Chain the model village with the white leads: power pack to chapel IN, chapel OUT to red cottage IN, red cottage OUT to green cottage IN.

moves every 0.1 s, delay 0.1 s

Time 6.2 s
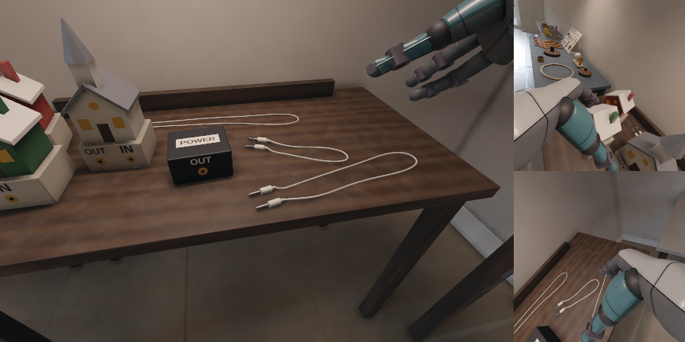C539 R553528342439568541576536554119t521486652i530630654m506630655e659537274 L392525332511566574599496489119t521513652i530370654m506370654e335497208

hold
R500499500 L500499500
R500495500e498499502 L500495500e500495499
R500490499e497497503 L500490499e501489498
R500486499e497493502 L500486499e501483497
R500482499e497489501 L500482499e501479497
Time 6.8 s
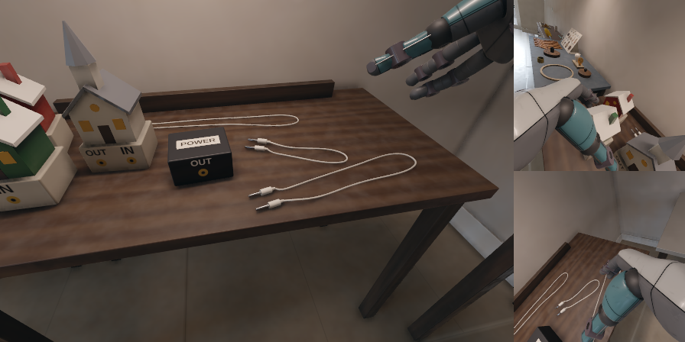C539 R553527342439568541576536554119t521486652i530630654m506630655e658539275 L392524332511566574599496489119t521513652i530370654m506370654e335497207

R500478500e497485502 L500478500e502475497
R500475500e496484504 L500475500e503474497
R500476500e496485504 L500476500e502476497
R500477500501500500500e497484502 L500477500501500500500e502476497
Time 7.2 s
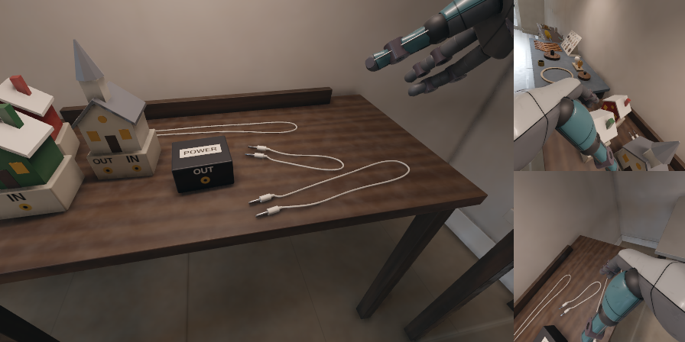C539 R553526344439568541576536554119t521486652i530630654m506630655e656541278 L392523334511566574599496489119t521513652i530370654m506370654e336495209

R500479500e498483500 L500479500e502476497
R500480500e498482500 L500479499e502476498
R500479500e498481500 L500479500e502475498
R500478500e498480500 L500478500e502475498
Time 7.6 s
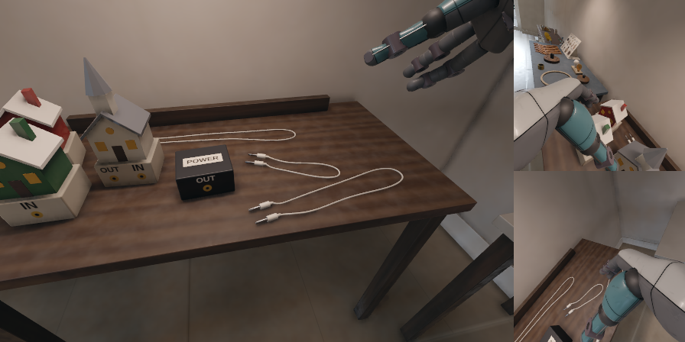C539 R553526346439568542576535554119t521486652i530630654m506630655e655542281 L392522336511566575599496489119t521513652i530370654m506370654e336493209

R500479500e499481499 L500479500e502476498
R500479500e498481500 L500479500e502476498
R500479500e499481499 L500479500e502476498
R500479500e499480498 L500479500e502476497
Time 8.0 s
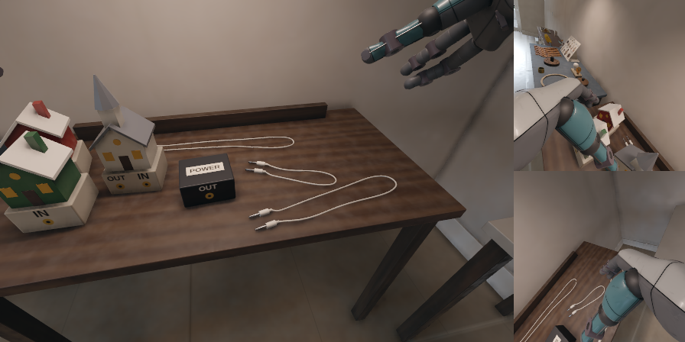C539 R553525348439567542576535554119t521486652i530630654m506630655e654542283 L392522338511566575599496489119t521513652i530370654m506370654e337491210

R500480499e499481498 L500480499e502476497
R500480499e499481498 L500480499e502476497
R500480500e499480498 L500480500e502475497
R500480500e499480497 L500481500e502475498
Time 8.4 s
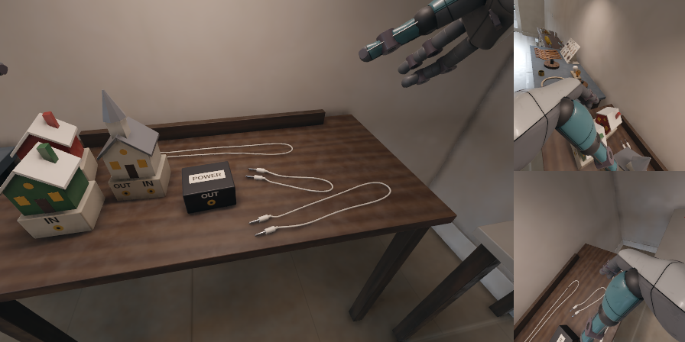C539 R553525350439567542576535554119t521486652i530630654m506630655e653544285 L391522340511565575599496489119t521513652i530370654m506370654e338491212

R500478500e499479497 L500478500e502473497
R500476499501500500500e499477496 L500476499501500500500e503471496
R500478499e500477495 L500477499e503471496
R500478499e500477495 L500478499e503471497
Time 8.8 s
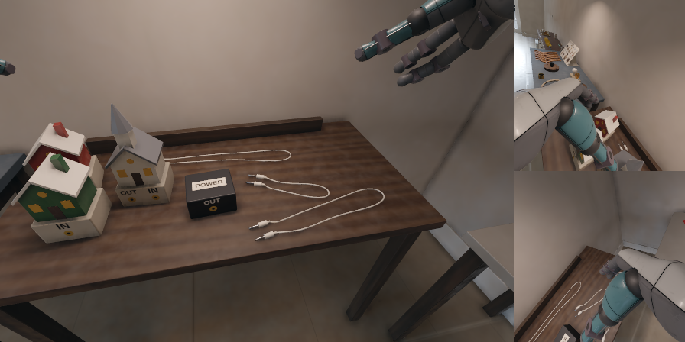C539 R552526354439567542576535554119t521486652i530630654m506630655e653545287 L391523343511565575599496489119t521513652i530370654m506370654e339489214

R500478500e499476495 L500477499e504469496
R500477500e499476494 L500477500e504468496
R500478500e500476492 L500478500e505467496
R500479500e500476491 L500479499e505467496
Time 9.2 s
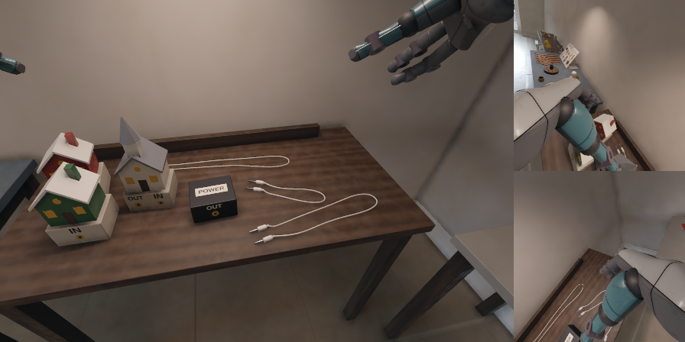C539 R552527358439567542576535554119t521486652i530630654m506630655e652545289 L391524348511565575599496489119t521513652i530370654m506370654e340486217

R500479499e499476491 L500479499e506466496
R500481500e499477490 L500481500e507466497
R500486501e499479488 L500486501499500500500e507467498
R500491502499500500500e500482487 L500491501e507470499
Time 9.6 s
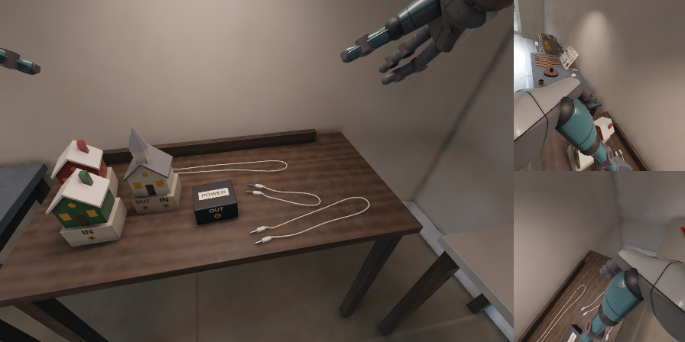C539 R551531366439567542576535555119t521486652i530630654m506630655e651548293 L390527356511565575599496489119t521513652i530370654m506370654e342485224

Re499489492 L499496502499500500500e505480500
R500502502499500500500 L500502502e503492503
R500504502 L499504502499500500500e500501503
Le499502499
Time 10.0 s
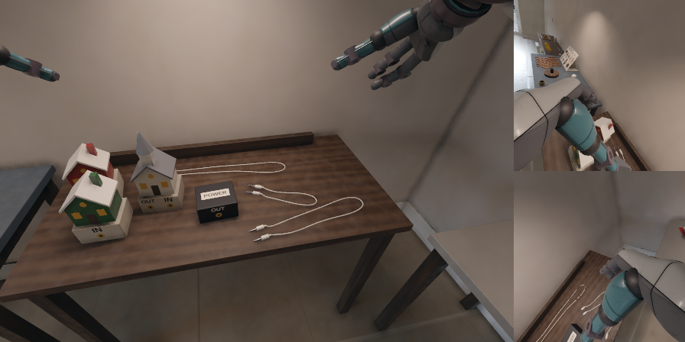C539 R551537374439568541576536554119t521486652i530630654m506630655e650550297 L390533364511566574599496489119t521513652i530370654m506370654e343483232

hold
L500497498
hold
hold
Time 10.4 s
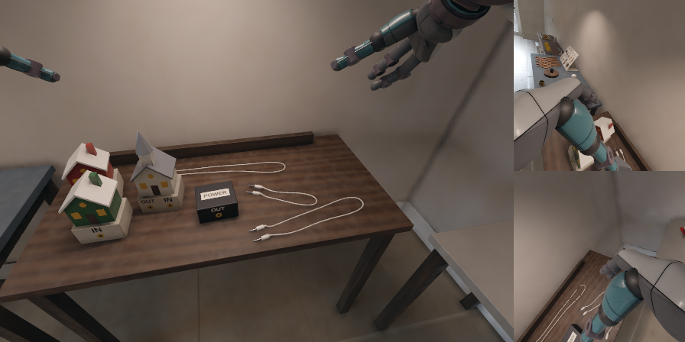C539 R551536374439568541576536554119t521486652i530630654m506630655e651550296 L390533364511566574599496489119t521513652i530370654m506370654e343483231

L498500499499500501500
L495502498499501501500
L492503497498503502500
L488505495497504503500
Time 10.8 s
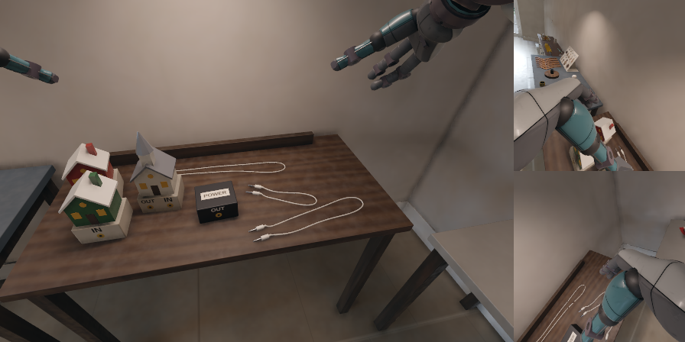C539 R551536374439568541576536554119t521486652i530630654m506630655e650550296 L389534363511567573599497489119t521513652i530370654m506370654e342484230

L486507494497504504500
L485510493496505504500
L485513493495507505500
L484516493494509506500
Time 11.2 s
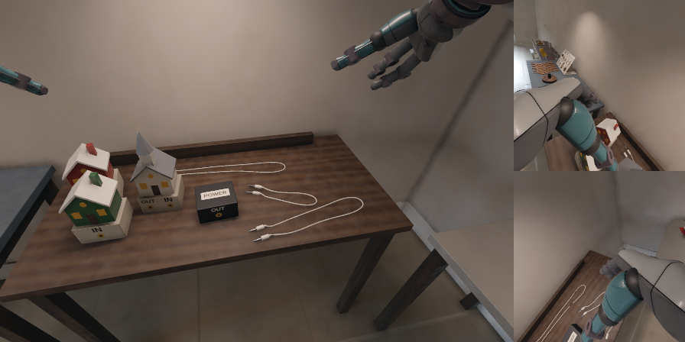C539 R551536374439568541576536554119t521486652i530630654m506630655e651550296 L383537361512571569598501482119t521513652i530370654m506370654e339491226

L485519493494510507500
L487522493494510507500
L490525493494512507500
L494527495494514508500e488546489
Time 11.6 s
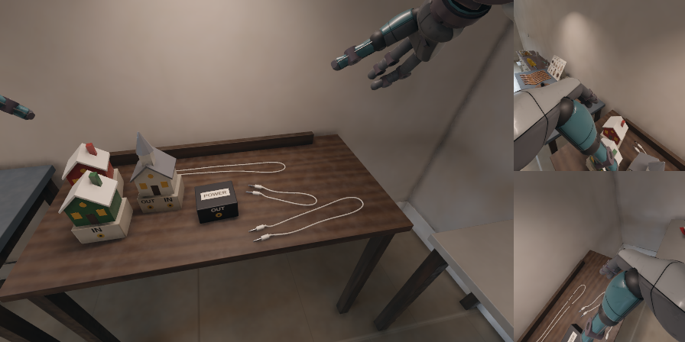C539 R551536374439568541576536554119t521486652i530630654m506630655e651550296 L377546358514579560594508468119t521513652i530370654m506370654e333505219

L498529497494515508500e490548494
L503530499494516509500e492549498
L508529501494518510500e495549502
L514532503494519510500e496550506
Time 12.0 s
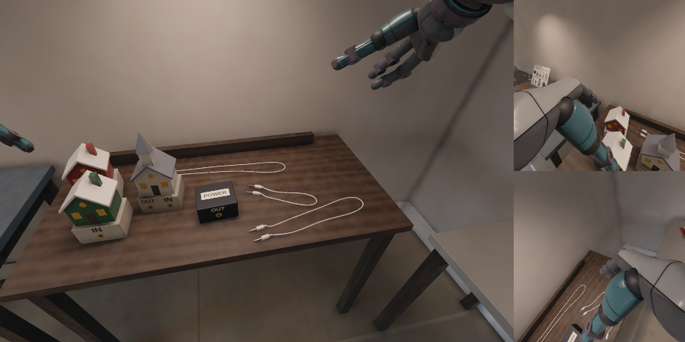C539 R551536374439568541576536554119t521486652i530630654m506630655e651550296 L376558356516586549583515447119t521513652i530370654m506370654e329524216

L519529506496520510500e499551510
L524528508497520511500e500548513
L528526509498521512500e502545516
L533523511499522512500e504542519
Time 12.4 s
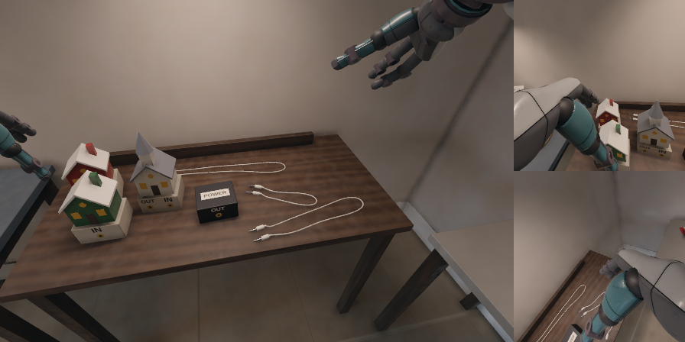C539 R551536374439568541576536554119t521486652i530630654m506630655e651550296 L383572357514591538562522425119t521513652i530370654m506370654e328546220

L536523512499521512500e506540524
L536515513501520512500
L536514512502520512500
R500500500 L536511511502519511500
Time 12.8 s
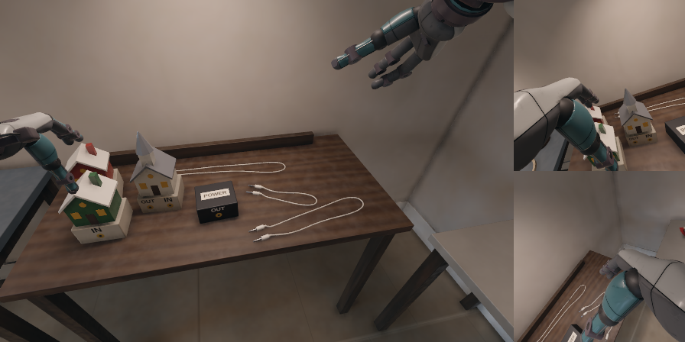C539 R551536374439568541576536554119t521486652i530630654m506630655e650550296 L397580362508594534530530410119t521514652i530370654m506370654e331563230

L535508510503517510500
L533506509503515509500e509518521
L530504508503514509500e508513519
L526502507503512508500e507511517
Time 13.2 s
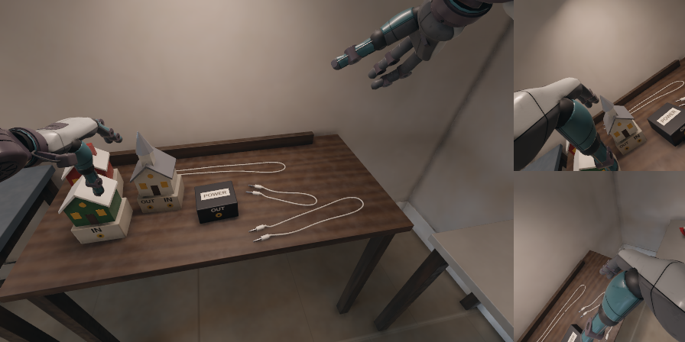C539 R551536374439568541576536554119t521486652i530630654m506630655e650550296 L411585366501593536501536407119t521513652i530370654m506370654e335574240

L522503506503510506500
L517501505503507504500
L512499503502505503500
L506500501
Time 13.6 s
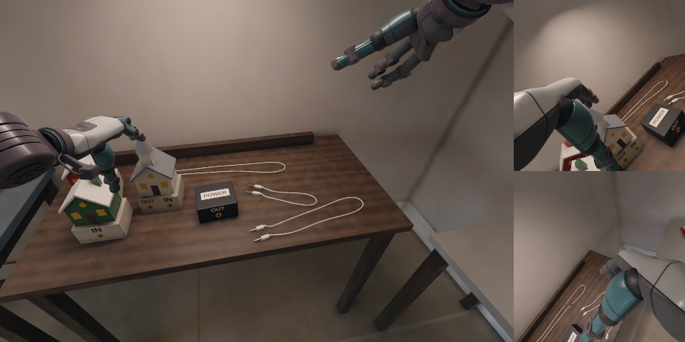C539 R551536374439568541576536554119t521486652i530630654m506630655e650550296 L421585370498592540483539409119t521514652i530370654m506370654e338579247

hold
hold
hold
R499500500
R498502500499500501500
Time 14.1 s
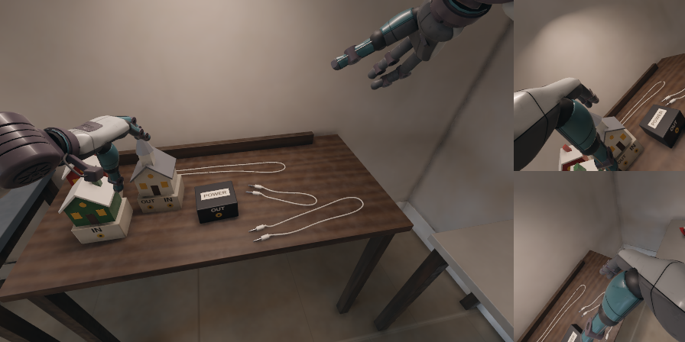C539 R551536374439568541576536554119t521486652i530630654m506630655e650550296 L422585370497591541481539410119t521514652i530370654m506370654e339580248

R494504500498498502500
R490507500498496503500
R486509500497495505500
R482512500496494506500e499505501
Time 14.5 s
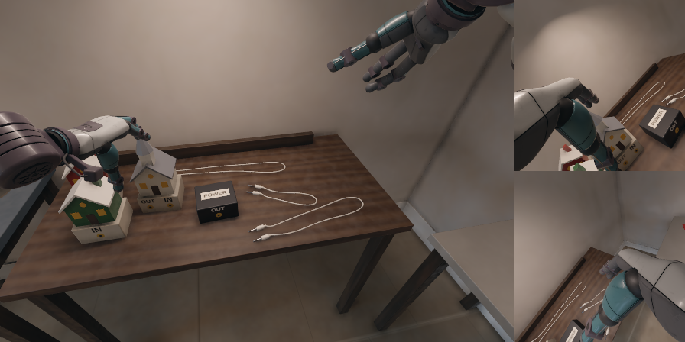C539 R548538374436567538574539555119t521486652i530630654m506630655e650551297 L422585370497591540481539410119t521514652i530370654m506370654e339580248

R478514499495492508500e500505500
R475514497494491510500e500507499
R473515495493491513500e500509498
R470513494493491515500e500510497
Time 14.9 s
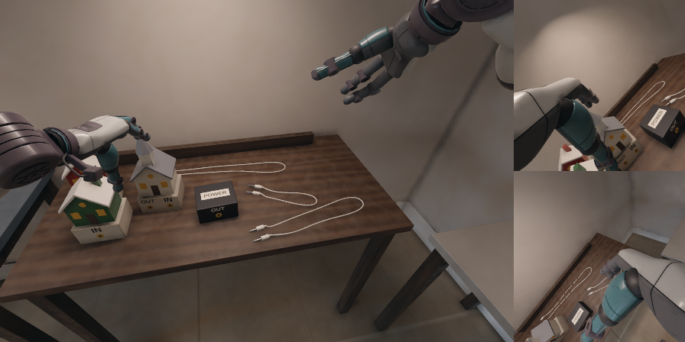C539 R538543372425561525562551560119t521486652i530630654m506630655e649554297 L422585370497591540481539410119t521514652i530370654m506370654e339580248

R468513492492491517500e500512498
R467508490490492520500e500512497
R466505488488494523500e501513496
R467497487487495526500e501512495
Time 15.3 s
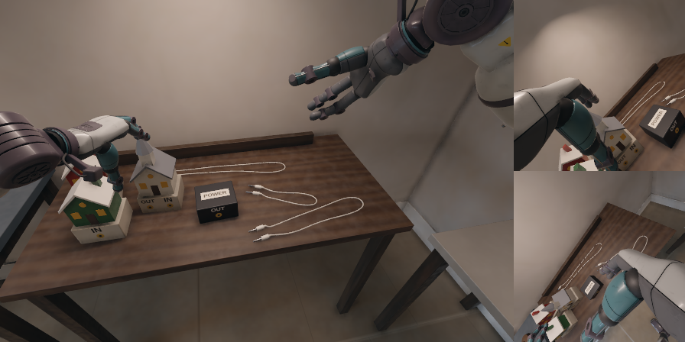C539 R524547368410543509540571558119t521486652i530630654m506630655e649558297 L422585370497591540481539410119t521514652i530370654m506370654e339580248

R469493485485497528500e501514494
R473486485482499530500e502514493
R477479486479501532500e502513492
R482474490475503533500e502514491
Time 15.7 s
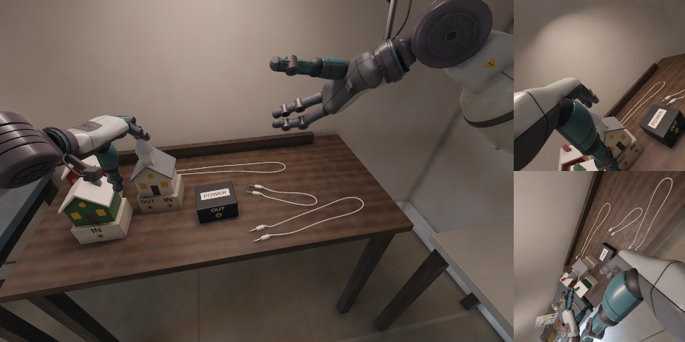C539 R510542362400505499505591541119t521486652i530630654m506630654e649564295 L422585370497591541481539410119t521514652i530370654m506370654e339580248

R488469493472504534500e502514490
R495468498470505534500e503514489
R503470504467506534500e504515489
R510472511465506535500e504515488
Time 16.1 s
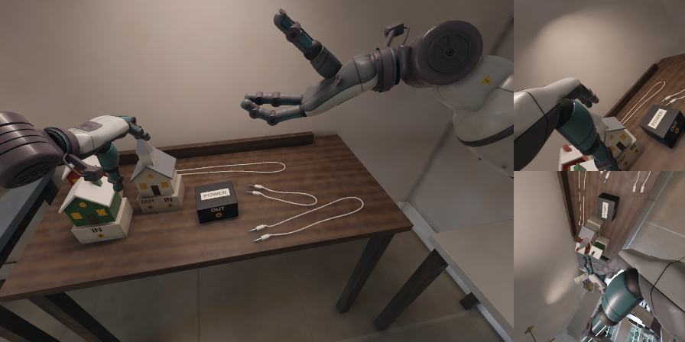C539 R504528360409460513460592505119t521486652i530630654m506630654e650569292 L422586370497591540481539410119t521514652i530370654m506370654e339580248

R515476518464507535500e503515488
R521482523463507534500e502515488
R525491527461507533500
R529501531460508532500
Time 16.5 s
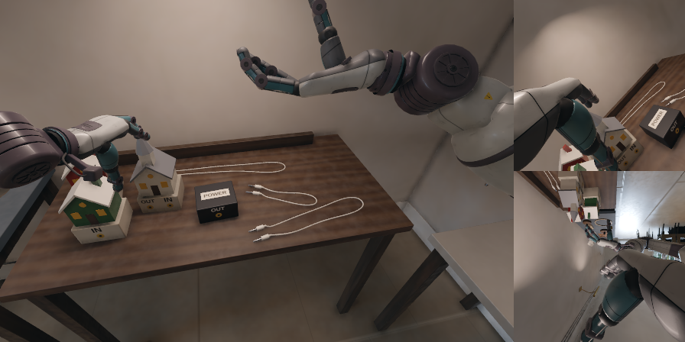C539 R511517368440438550421554471119t521486652i530630654m506630654e651574287 L422585370497591541481539410119t521514652i530370654m506370654e339580248

R531509532460508531500
R533519533461509530500
R533529531461509529500
R532538528461510528500e501514487
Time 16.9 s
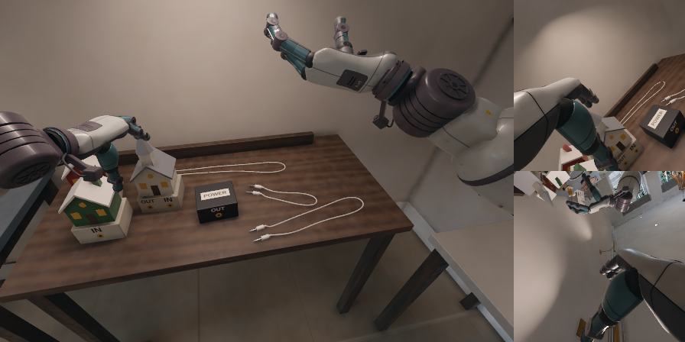C539 R526521383473460587406493467119t521486652i530630654m506630654e653578282 L422585370497591541481539410119t521514652i530370654m506370654e339580248

R531544523462510527500e501514488
R529550518463510525500e501512488
R527554513465511523500
R524553507466512521500
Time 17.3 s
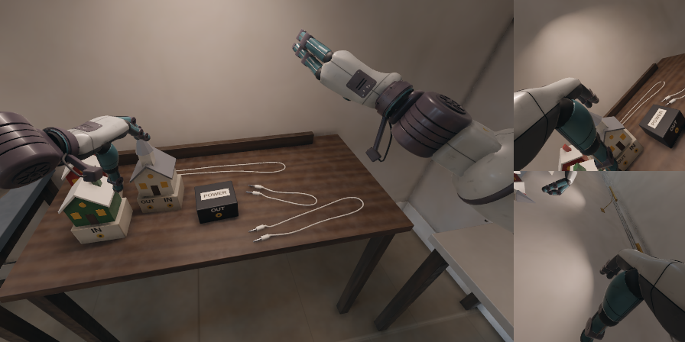C539 R540541394493507599415447498119t521486652i530630654m506630654e654583276 L422586370497591540481539410119t521514652i530370654m506370654e339580248

R521557501467511519500
R518555496469511517500
R516551492472511514500
R514547488474510512500e501506492
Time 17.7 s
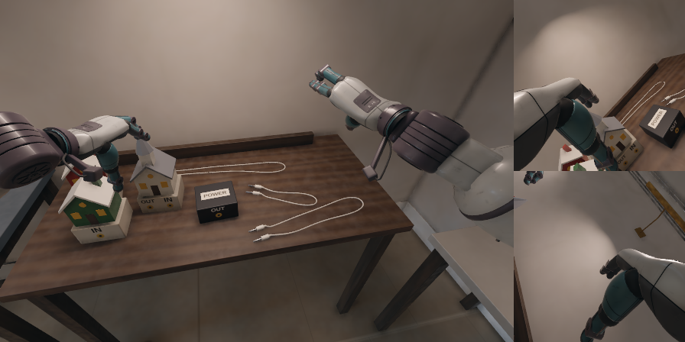C539 R549566395500552586436434540119t521486652i530630654m506630654e655586272 L422585370497591540481539410119t521514652i530370654m506370654e339580248

R511544486476509511500e500506492
R509540485478509510500e500504494
R508533485481508508500e501502495
R507530485484507506500
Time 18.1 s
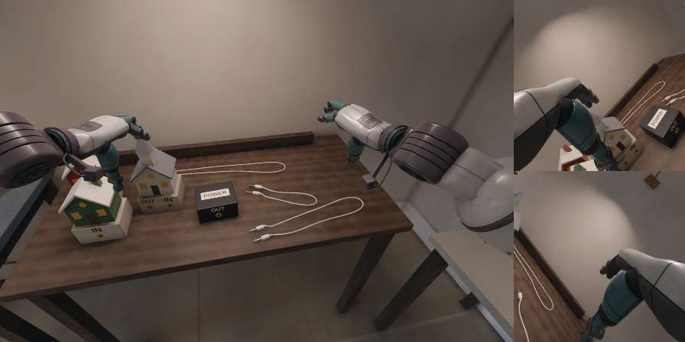C539 R554587388499578562455444569119t521486652i530630654m506630654e655588268 L422585370497591541481539410119t521513652i530370654m506370654e339580248

R505524487486506504500
R504517489489505503500
R503513491492503502500
R502509494495502501500
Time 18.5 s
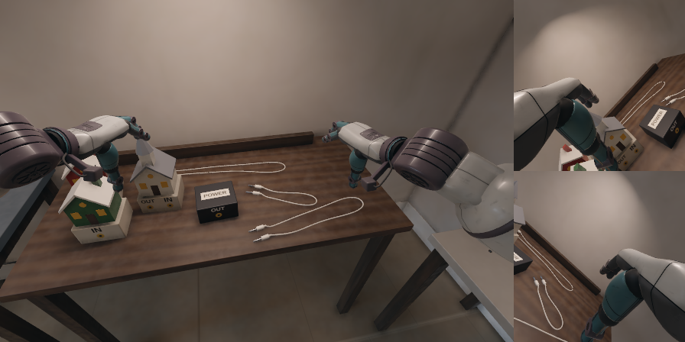C539 R557598381497589545466457583119t521486652i530630654m506630654e656588266 L422585370497591541481539410119t521514652i530370654m506370654e339580248

R501504497497501501500
hold
hold
hold
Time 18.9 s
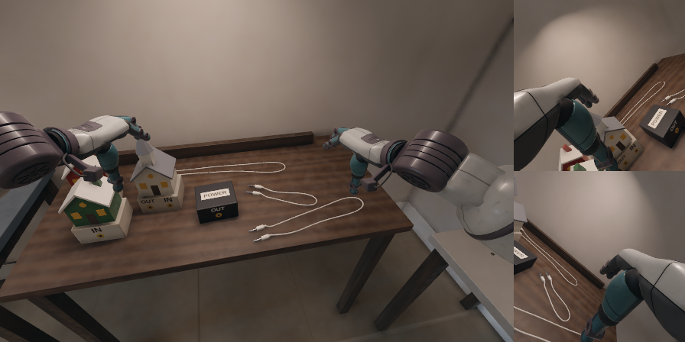C539 R557600379497591541468461586119t521486652i530630654m506630654e656588266 L422585370497591540481539410119t521514652i530370654m506370654e339580248

B500502500
B501505501
R499500500 B501509502
B502513503
B502517503
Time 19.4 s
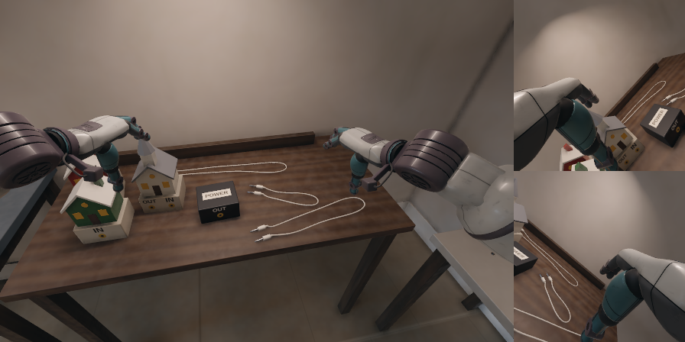C539 R557600379497591541468461586119t521486652i530630654m506630654e655588266 L422585370497591541481539410119t521514652i530370654m506370654e337580248

B502521504
B503524505
B503527505
B503529506
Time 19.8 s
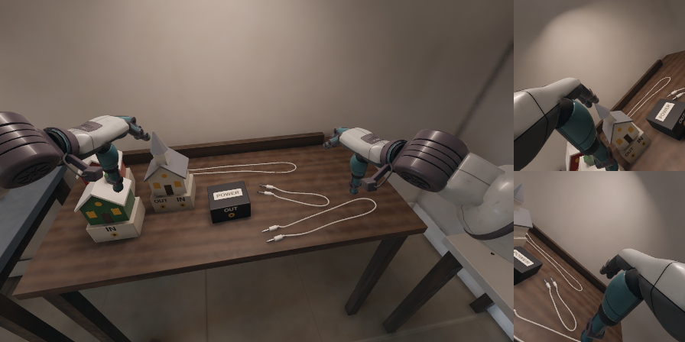C539 R557600379497591540468461586119t521486652i530630654m506630654e654588266 L422585370497591540481539410119t521514652i530370654m506370654e337580248

B504532506
B504534507
B504536507
B504537508
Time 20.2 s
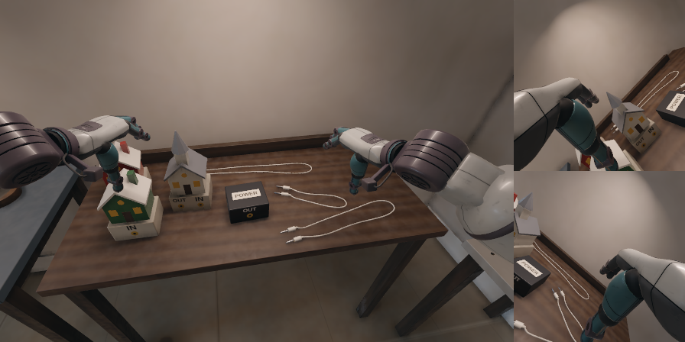C539 R557600379497591541468461586119t521486652i530630654m506630654e656588266 L422585370497591541481539410119t521514652i530370654m506370654e338580248

B505538508
B505539508
B505539507
L500500500 B504539507
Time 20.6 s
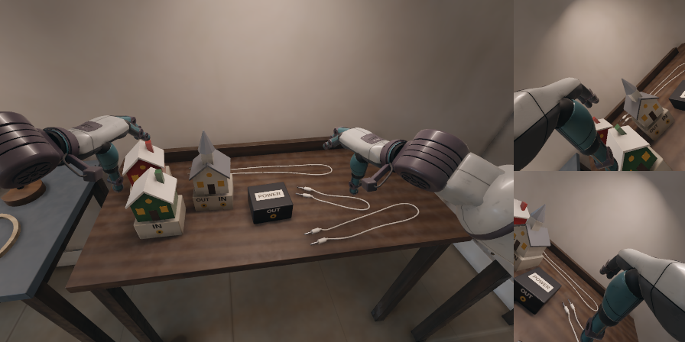C539 R557600379497591541468461586119t521486652i530630654m506630654e654588267 L422585370497591541481539410119t521514652i530370654m506370654e336580248

B504538508
B504537508
B505536507
B504534506
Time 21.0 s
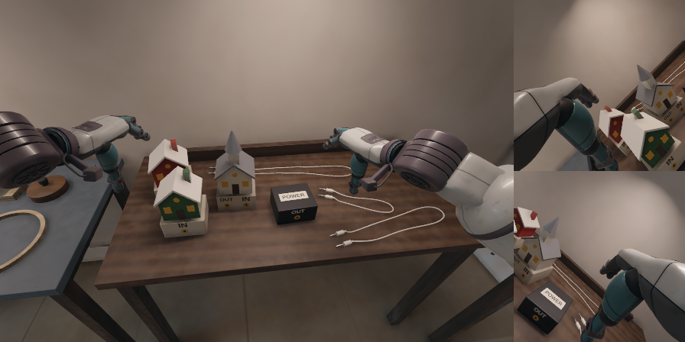C539 R557600379497591541468461586119t521486652i530630654m506630654e656588266 L423585370497591541481539410119t521514652i530370654m506370654e339580248

B504531506
B503529506
B503526505
B503523505
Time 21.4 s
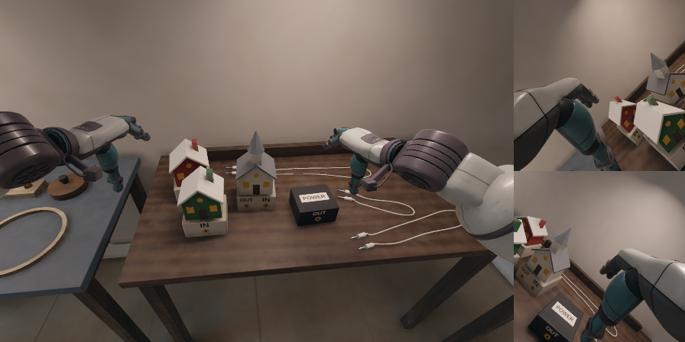C539 R557600379497591540468461586119t521486652i530630654m506630654e656588266 L423585370497591540481539410119t521514652i530370654m506370654e339580248

B503520504
B502516503
B501512502
B501508502
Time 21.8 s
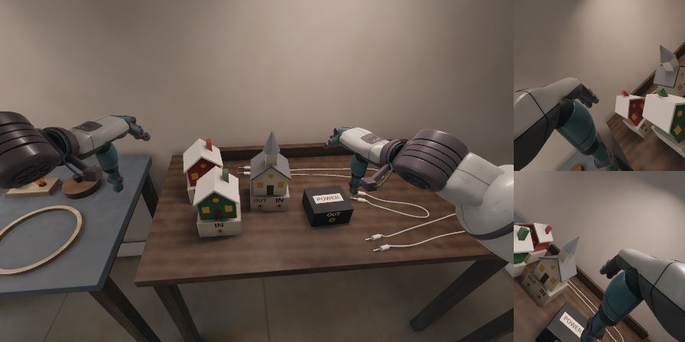C539 R557600379497591541468461586119t521486652i530630654m506630654e656588266 L423585370497591540481539410119t521514652i530370654m506370654e339580248

B501505501
hold
hold
hold
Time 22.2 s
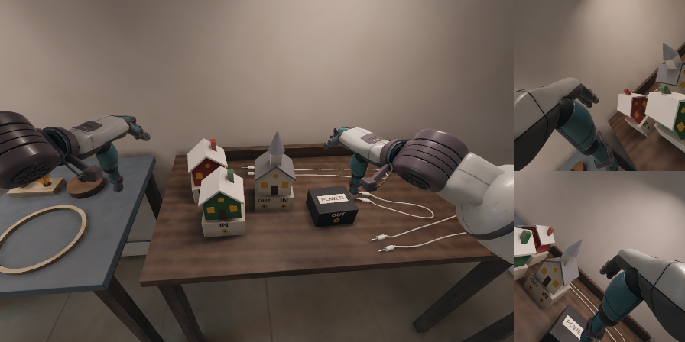C539 R557600380497591541468461586119t521486652i530630654m506630654e656588266 L423585370497591541481539410119t521514652i530370654m506370654e339580248

hold
hold
hold
hold
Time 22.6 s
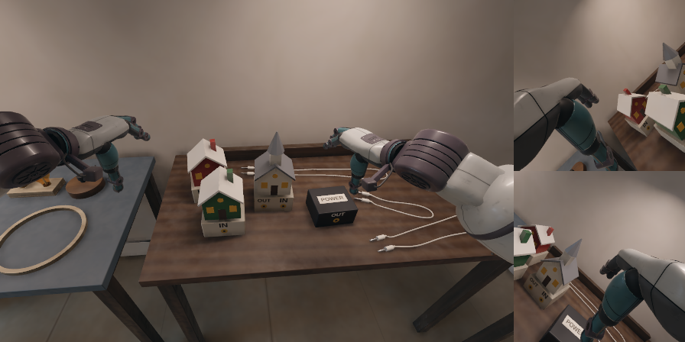C539 R557600379497591541468461586119t521486652i530630654m506630654e656588266 L422585370497591541481539410119t521514652i530370654m506370654e338580248

hold
hold
Lt500501500i500498499
Lt500509496i500489495m500494497
Lt498518491i500480488m500486491
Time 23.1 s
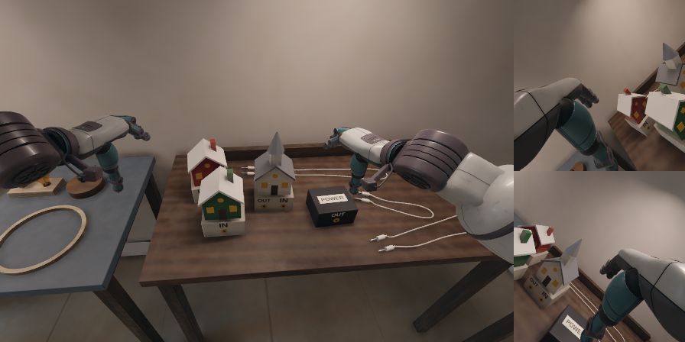C539 R557600379497591541468461586119t521486652i530630654m506630654e656588266 L423585370497591540481539410119t521514652i530370653m506370654e339580248

Lt504527482i500475482m500474483
Lt500522483i500479483m500475481
Lt497514487i500490490m500484486
Lt498508491i500495493m500493492
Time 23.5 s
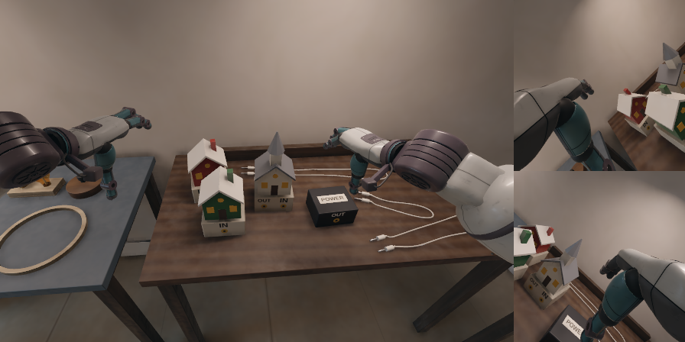C539 R557600379497591541468461586119t521486652i530630654m506630654e656588266 L423585370497591541481539410119t523540636i530343635m506343636e339580248

hold
hold
hold
L507504499500504502500t500496503i500503504m500504504
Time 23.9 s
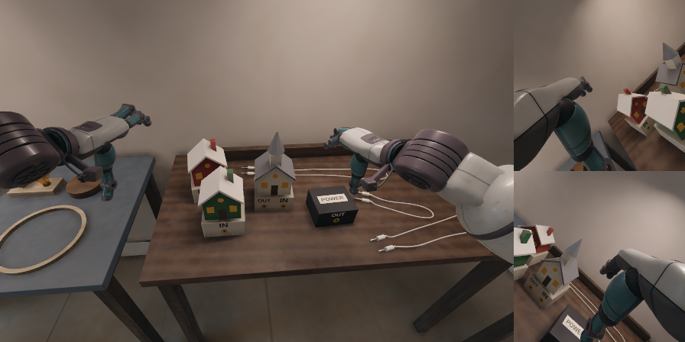C539 R557600379497591541468461586119t521486652i530630654m506630654e656588266 L423585370497591541481539410119t521544630i530341630m506340631e339580248

L514508498500508505500t500494504i500504505m500505505
L520511497500511507500m500505505
L523512497500513508500t500496505i500506505m500505505
L525514497500515509500t500497505i500505504m500505504
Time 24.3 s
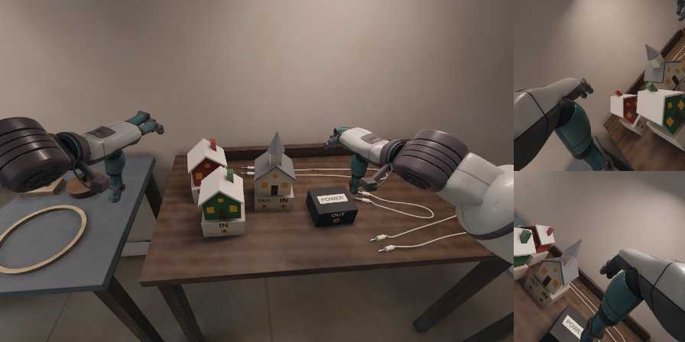C539 R557600379497591541468461586119t521486652i530630654m506630654e656588266 L429589369495591541467537413119t522539634i530344635m506344636e340581250

L526516496500516509500t500497505
L526517496501516509500t500496502i500504502m500503501
L525517497502515509500t500501500i500501501m500500501
L526518497502515509500t500499500m500501500
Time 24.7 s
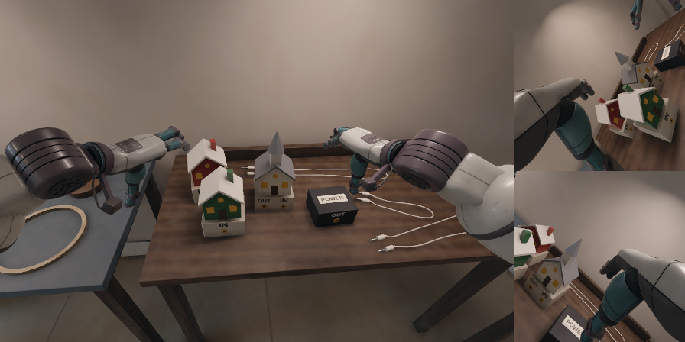C539 R557600379497591541468461586119t521486652i530630654m506630654e656588266 L440596367491590544443531424119t522535639i530350639m506349640e342584255

L526520496502516509500t500495502i500503502m500502501
L526521497503516510500t500501500i500499500m500500499
L526522497504515509500t500501500m500499500
L526524496504515509500i500498499
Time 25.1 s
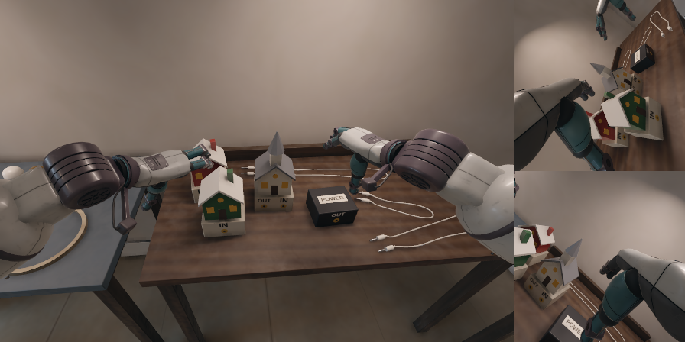C539 R557600379497591541468461586119t521486652i530630654m506630654e656588266 L451604367489586549423524441119t522534640i530351640m506350640e345587259

L525527496505515509500
L524529497506515510500
L524532497506514510500
L523534498506514509500
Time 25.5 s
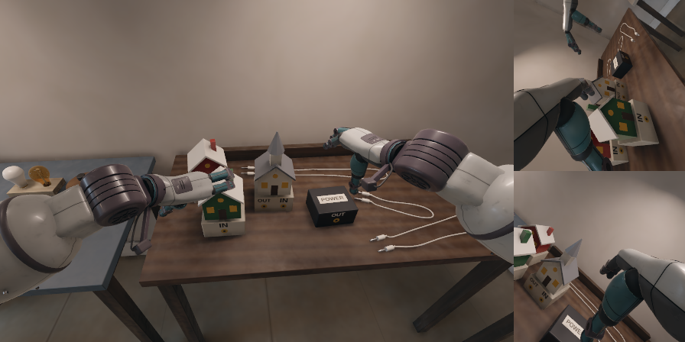C539 R557600379497591541468461586119t521486652i530630654m506630654e656588266 L460614366488581557411517458119t522535639i530350639m506349640e349592263

L521538499507514509500
L519541500508514509500
L516543502508513508500
L512541508507511506500
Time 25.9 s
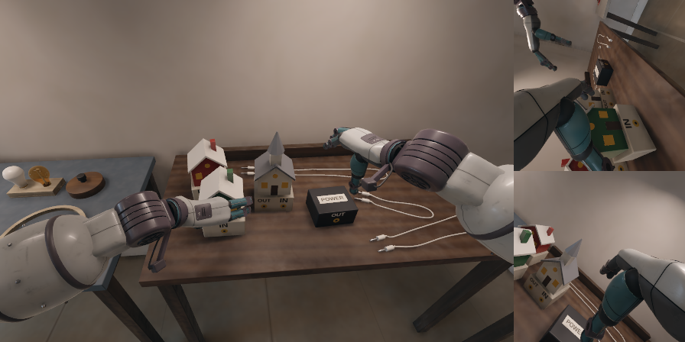C539 R557600379497591540468461586119t521486652i530630654m506630654e656588266 L470632366491572569402505482119t522535639i530349639m506349640e354598265

L507537514505508504500
L503529517503504503500
L501521517501502501500
L500511511
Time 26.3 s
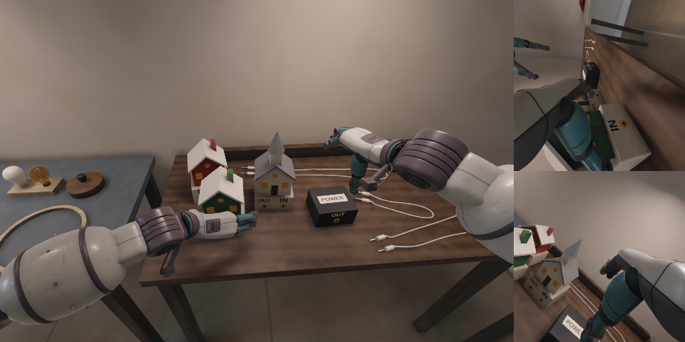C539 R557600379497591541468461586119t521486652i530630654m506630654e656588266 L473647372493567574400500492119t522535639i530349639m506349640e358603267

hold
hold
hold
L499504505
